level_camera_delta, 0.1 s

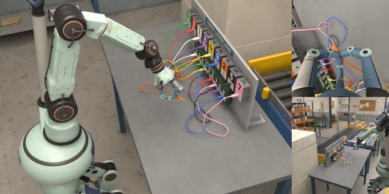R 70 1095 1124, 47 86 -22, -67 50 55, 2, tips 0 -8 130, 8 3 133, -9 3 133. Base. Camera 2088, -4 70 72, 100 6 0

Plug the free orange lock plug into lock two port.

R539486519488467494498t500505497i484493488m514494489 B500500500
